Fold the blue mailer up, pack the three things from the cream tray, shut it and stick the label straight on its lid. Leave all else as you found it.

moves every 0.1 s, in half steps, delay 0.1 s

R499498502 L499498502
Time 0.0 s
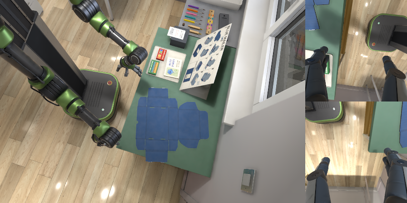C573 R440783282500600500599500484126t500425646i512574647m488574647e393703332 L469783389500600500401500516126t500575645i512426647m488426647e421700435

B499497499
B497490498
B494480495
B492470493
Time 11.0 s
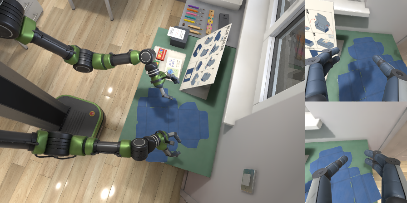C573 R537751271575562478475497403040t500471645i512528647m488528647e404714270 L534750347575561474468499405080t500549645i512452647m488452647e413734379

R497556501e505550499 L498554499e504554500
R497554501e505550499 L498554499e504554500
R497554501e505552499 L497554498e504554500
R496552500e505552499 L497554498e504554500
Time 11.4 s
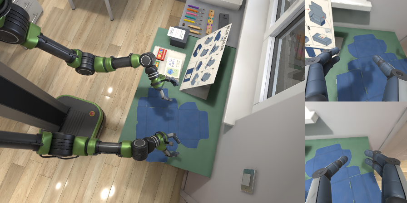C573 R537759271575562478475497403040t500471645i512528647m488528647e404723270 L535759347575561474468499405080t500549645i512452647m488452647e413743379

R496552500e505552499 L496552500e504554500
R497554498e505550499 L497554501e504554500
R497554498e505550499 L497554501e504554500
R498554499e505550499 L498554499e504554500
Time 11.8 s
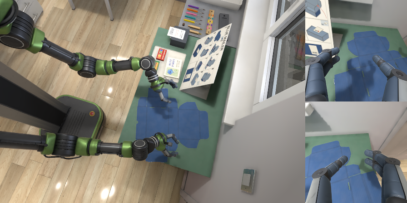C573 R537768271575562478475497403040t500471645i512528647m488528647e404732270 L534768347575561474468499405080t500549645i512452647m488452647e413752379

R497554501e505552499 L498554499e504554500
R497554501e504552500 L498554499e504554500
R496556500e504552500 L498556499e504554500
R496554500e503552499 L498552499e504554500
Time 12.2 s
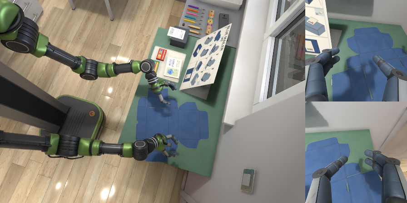C573 R537776271575562478475497403040t500471645i512528647m488528647e404738270 L535776347575561474468499405080t500549645i512452647m488452647e413758379

R497552498e504552498 L498552499e504554500
R497552498e505552499 L497552498e504554500
R498548499e505552499 L496548500e504554500
R497542501e505552499 L496542500e505554499
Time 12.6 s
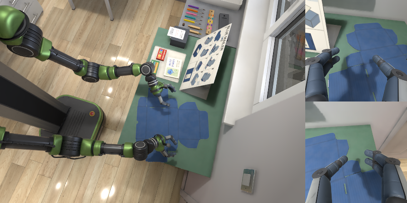C573 R537785271575562478475497403040t500471645i512528647m488528647e404749270 L534785347575561474468499405080t500549645i512452647m488452647e414769379

R497532501e504540500 L497532501e507542500
R496522500e504528500 L498522499e507528500
L498512499
hold
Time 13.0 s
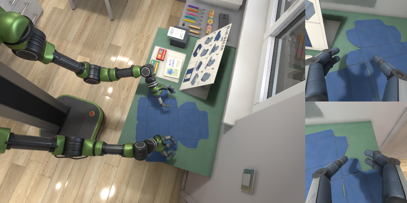C573 R537790271575562478475497403040t500471645i512528647m488528647e404755270 L535789347575561474468499405080t500549645i512452647m488452647e414775379

hold
R498500499
hold
hold
hold
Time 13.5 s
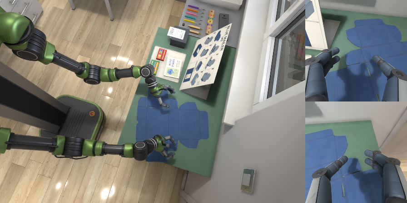C573 R537790271575562478475497403040t500471645i512528647m488528647e404756270 L534790347575561474468499405080t500549645i512452647m488452647e414775379

R497510498 L498508499
R497522498 L499522497
R498542496 L499542497500502500500
R498556496 L500554496
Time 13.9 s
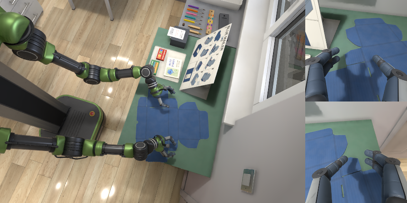C573 R537793270575562478475497403040t500471645i512528647m488528647e404755270 L535793347575561474468499405080t500549645i512452647m488452647e413776379

R498558496 L499556497
R498552496 L499550497
R497538498 L499538497
R497526498 L498526499
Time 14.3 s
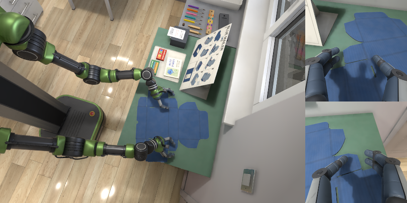C573 R538802270575562478475497403040t500471645i512528647m488528647e405754270 L535801346574561473467499405080t500549645i512452647m488452647e413776379

hold
hold
hold
hold
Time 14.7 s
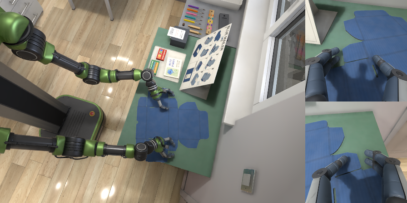C573 R538802270576561478475497403040t500471645i512528647m488528646e406753270 L535802346575561474467499406080t500549645i512452647m488452647e413776379

R497506501 L498504499
R495504501 L497502498
R492502505 L494500494m500499500
R487500506 L489500491
R475500503 L480498483
R459500498 L470498477
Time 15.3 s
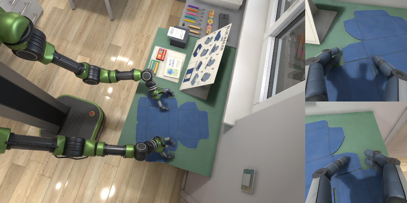C573 R537802270576562478475497403040t500471645i512528647m488528647e404755270 L535802345575561474467499405081t500549645i512452647m488450647e412777379

R437500488 L459498468m500502500
R419500476 L448498462
R403500467 L442498457m500503500
R395502462 L435500456
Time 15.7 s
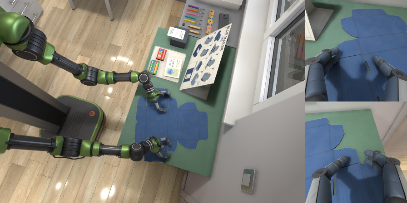C573 R530802269576562478475497403040t500471645i512528647m488528647e397763270 L530802342575561474467499405081t500549645i512452647m488450646e408779378

R391502460 L434500455m500503500
R391502460 L435500453m500503500
R391504460 L435500453m500504500
R391506460 L435500453
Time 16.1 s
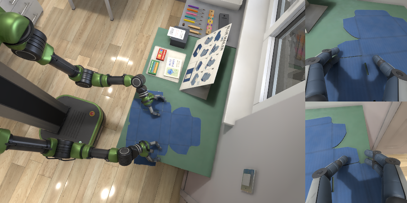C573 R513802262576562478475497403040t500471645i512528647m488527647e378777268 L519802334575561474467499405081t500549645i512452647m488451646e397784376

R389506458m500502501 L433498452
R388506460 L433500452
R388504460 L433500452
R390504461 L433500452
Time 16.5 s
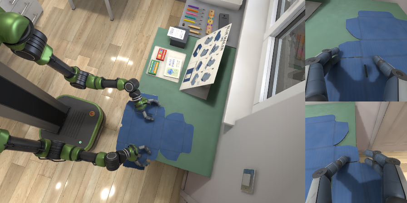C573 R496803256576562479475497403040t500471645i512528647m488528647e364784268 L509802327575561474468499405080t500549645i512452647m488452646e389786375

R393502465m500501500 L435500453
R398500468 L435500456m500504501
R411500476 L443500467
R428500484m500500499 L450500479
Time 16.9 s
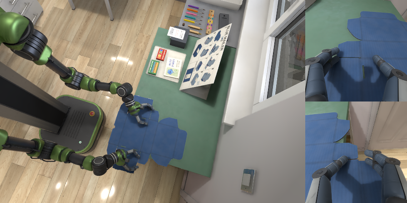C573 R480804250576562479475497403040t500471645i512528647m488529647e351788269 L499802320575561474468499405081t500549645i512452647m488451647e381788375

R450498493 L461500490
R468498499m500499499 L473500498m500504500
R483496501m500499500 L486498501
R492494498t500504500i500496500m500496500 L493494503
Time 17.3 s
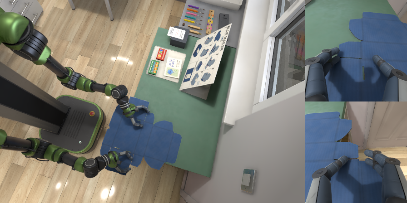C573 R472804249576562479475497403040t500471645i512528647m488529646e345789270 L493802318575561474467499405080t500549645i512452647m488453647e377789375

R501488491t500512500i500488500m500488500 L500482504498502499500
R508480484504502500500t500512500i500488500m500488500 L501470505498506496500
R516478477513506501500t500511500i500488500m500488500 L486460503497516486500m500501500
R520482475526510504500t500504499i500496499m500497499 L465460500494528475500m500498500
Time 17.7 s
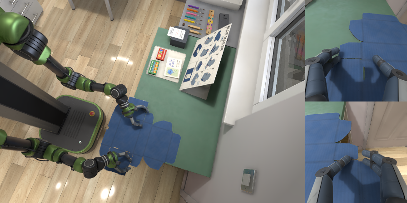C573 R472802248575562478474498403023t500480646i512520647m488520647e346789269 L493800318575561473466499406079t500549645i512452647m488455647e378789376

R527492474541518506500t500512495i500490496m500491497 L438464495492544463500m500497500
R531504477558526509500t500503499i500498499m500498499 L419468491491554453500
R535512477571532510500t500509497i500492498m500492498 L419474491490552454500
R534518479577536512500t500513494i500489496m500489496 L428480491490544459500
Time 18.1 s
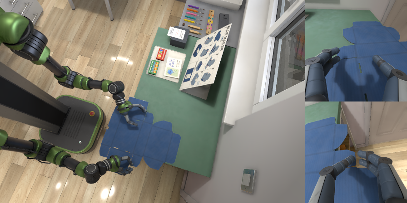C573 R477801244571569486464518408005t500490643i512511645m488512645e354787265 L484794317576545453446504416080t500549645i512452647m488453647e369790379

R535520477582538512500t500498501i500501501m500501501 L452488494493530473500
R535520477583538513500t500492504i500506503m500505503 L472494497
R535520477586540513500
R535520477588540514500 L496498500
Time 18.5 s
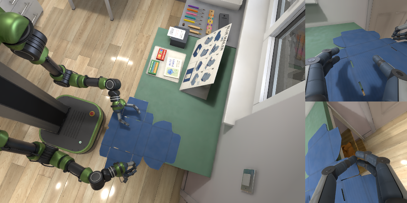C573 R482804241565576502448547429001t500491643i512509645m488510645e358785262 L477792316573532440434510425080t500549645i512452647m488452647e365790380

R532522478588540514500
R532522478588540514500
R532522478586540513500
R533522476584540512500
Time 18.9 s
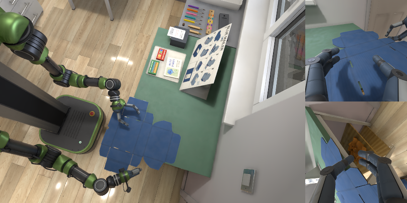C573 R488808238562573527431568476009t500486645i512513647m488513647e364782257 L476792315573531439434511426080t500549645i512452647m488452647e364790380

R533524476580538511500
R531524479577536512500
R528520482565532512500
R523516486553526509500
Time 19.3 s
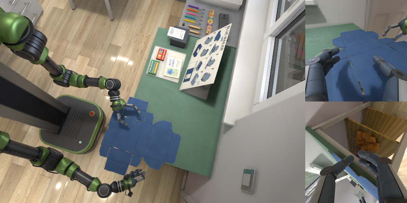C573 R493812235565563543426565515010t500486645i512513647m488513647e368780255 L476792315573531439434511426080t500549645i512452647m488452647e364790380

R515510490535518505500
R508506495520510503500
hold
R501498498
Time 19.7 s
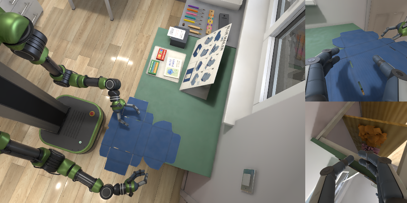C573 R496814233568554550427555539010t500486645i512513647m488513647e370779253 L476792315573531439434511426080t500549645i512452647m488452647e364790380

hold
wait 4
R501498503
L501500503
hold
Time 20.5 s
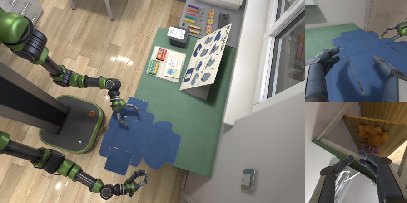C573 R496814233568554550427555540010t500486645i512513647m488513647e370779253 L476792315573531439434511426080t500549645i512452647m488452647e364790380

hold
hold
R499498502 L497498501
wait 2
R499494502 L497494501
R499482502e500484500 L499482502e503484499
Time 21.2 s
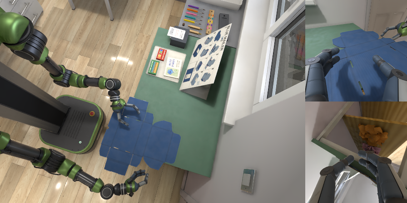C573 R497814233568554550427555540010t500486645i512513647m488513647e371779253 L476792316573531439434511426080t500549645i512452647m488452647e364790380

R499462502e500466500 L499464502e503466499
R497442501e500450500 L499444502e503450499
R497430501e500444500 L497432501e505442499
R497430501e500442500 L497432501e505442499
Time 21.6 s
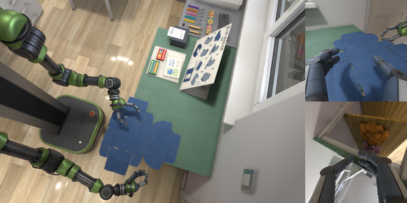C573 R497808233568554550427555540010t500486645i512513647m488513647e370775253 L476786316573531439434511426080t500549645i512452647m488452647e365786380

R499436502e500442500 L497436501e503442499
R499448502e503440499 L499448502e503442499
R499464502e504448498 L499464502e500450500
hold
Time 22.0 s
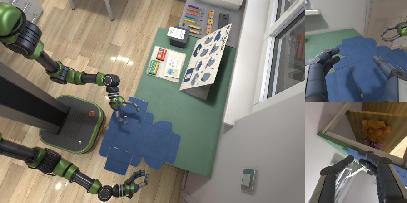C573 R497798233568554550427555540010t500486645i512513647m488513647e370764253 L476776316573531439434511426080t500549645i512452647m488452647e365775380

hold
hold
hold
R499506502 L497510493
R501518503 L493526484
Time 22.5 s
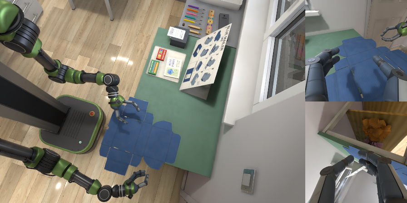C573 R497797233568554550427555540010t500486645i512513647m488513647e371762253 L476775316573531439434511426080t500549645i512452647m488452647e364773380

R506542506 L488556469
R510560506 L484580457498500499500
R512572507 L480598448
R511572509 L479606445
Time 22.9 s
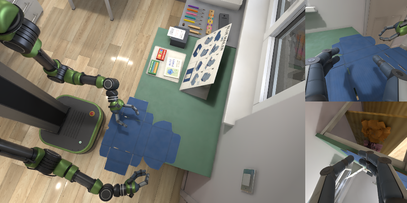C573 R498806234568554550427555540010t500486645i512513647m488513647e374760252 L475786310573531439434510426080t500549645i512452647m488452647e362773380

R511558513500502500500 L481598454
R509542520 L486586466
R511526535 L491566480
R513512548 L494550491
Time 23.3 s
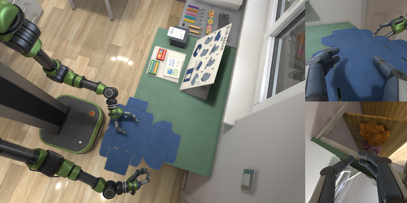C573 R500814237568554549427555540010t500486645i512513647m488513647e378758251 L472800303573531439434510426080t500549645i512452647m488452647e362773380

R517500557 L497534498
R516488559 L497520501
R516474550500498500500 L499512502
R514460539503494499500
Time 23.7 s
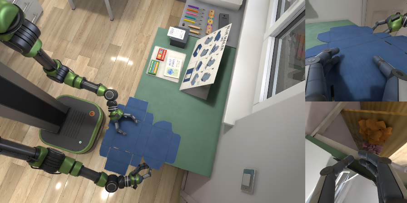C573 R502813245568554549427555540010t500486645i512513647m488513647e378758255 L472804303573530439434510426080t500549645i512452647m488452647e363773380

R513446529505490496500
R512438523506488494500 Lt500501501m500501500
R509434520506484494500 Lt500503501m500502500
R508432517507482492500 Lm500503500
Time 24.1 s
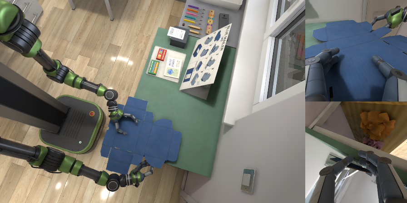C573 R504805248566551555426556538011t500485646i512513647m488513647e378758255 L473804303574529439434510425078t500546646i512452647m488450646e363773380

R505430515505480489500 L496510500
R501432514504478486500 Lt500505500m500504500
R497430517500474481500
R490432520497470477500m500498499 Lt500506499m500505500
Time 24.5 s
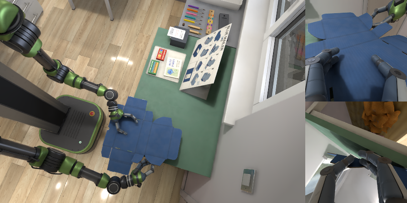C573 R505795251563546563426560531011t500486645i512513647m488516647e380757254 L473804303574529439435510425078t500546646i512452647m488449646e363773380

R485432524492466471500 Lt500507500
R479436527485460467500m500495498 Lt500507499m500506501
R474438531479454461500m500494498 Lt500507499m500507501
R469440535474450458500 Lt500508499m500508501
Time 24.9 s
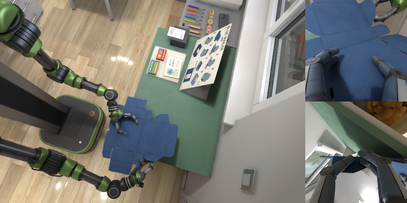C573 R503787254558542570431570515011t500486645i512513647m488516647e381756252 L473803303574529440435510425080t500547646i512452647m488448646e363773380

R464444536469448458500m500494499 Lm500509501
R457448537465448458500m500494499 Lm500510501
R450454535462450458500 Lt500508499m500510501
R447458533461452460500m500494498 Lm500510501
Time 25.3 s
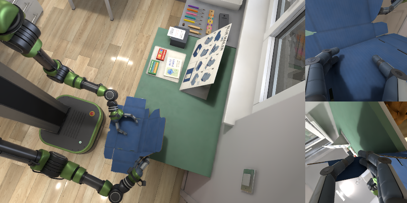C573 R496778259546544577451585481010t500486645i512513647m488515647e385752249 L473803303574529439435510425080t500548646i512452647m488451647e363773380

R443462533460454462500
R441468532461458464500m500493498 Lm500509500
R437476534461464467500m500493498
R434482535465472469500t500496502
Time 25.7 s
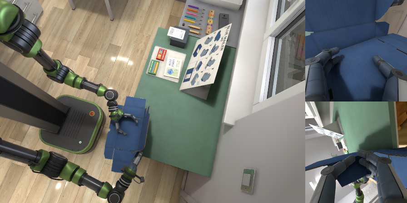C573 R487773263538552576475585454005t500491644i512513647m488513647e383753249 L473803303574529439435510425078t500548645i512452647m488454647e363773380

R433488537467478473500t500493502 Lm500505500
R433494537471484475500t500491503m500494498 Lt500509500m500504500
R433500537471488475500t500489504 Lm500502500
R433506537472490476500t500489504 Lm500501500
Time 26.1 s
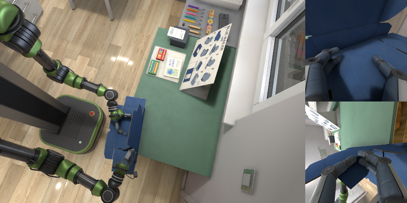C573 R477772266540559570492578438004t500492643i512513647m488514647e376759253 L473803303574529439434509425076t500547645i512452647m488457647e363773380

R433512537471492475500t500488505 Lm500500499
R434518539471494475500t500485505m500493498 Lt500511500m500499500
R437524539470496472500t500483506 Lt500510499m500499500
R441528535470498472500t500491503 Lt500507499m500499500
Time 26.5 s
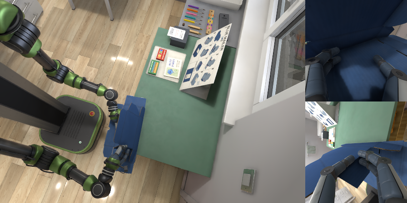C573 R467774270546564561504568427016t500481647i512513647m488515647e365766259 L472803303573529439434510425082t500553646i512452647m488455646e363773380

R447530529475500475500t500502499 Lt500505499
R456528522479500480500t500507498m500491497 Lt500496500i500504500m500501500
R468520518485500486500m500490497 Lt500491501i500507500m500503501
Rt500504499m500489496 Lt500490501
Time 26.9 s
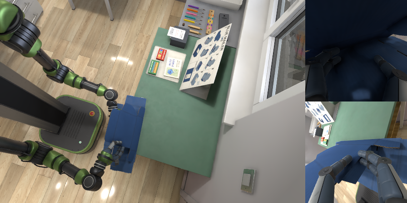C573 R461779273555565553512557418014t500484646i512513647m488516648e355770264 L472803303573529439434510426080t500552645i512455647m488455646e363773380

R489506510m500488496 Lt500493501i500502500m500503501
Rm500487495 Lt500496500i500498500m500502500
Li500497500m500501500
Rt500501499m500486494 Lt500499500i500497500
R499500506m500485494 Li500497500m500500501
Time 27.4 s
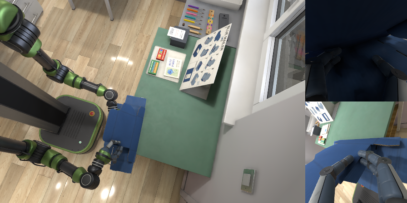C573 R460779273556565552513555417012t500486645i512513647m488516648e354770264 L472803303573530439434510426078t500549646i512455647m488454646e363773380

Rt500501499
Rm500484494 Lt500500499
R508494502506498506500t500501500 Lt500501500i500498500m500499500
R521486496513498513500m500483493
R545474488526500523500
R565466481535500531500m500483493
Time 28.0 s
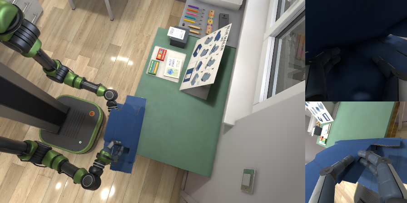C573 R461778273553565554511558419012t500485646i512513647m488515647e356770263 L472803303573530439434510426078t500549645i512454647m488454646e363773380

R584466474544502539500 Li500499500
R597472468549506542500t500503499m500485494
R603484465551512543500t500505499
R605496463553520544500t500506498
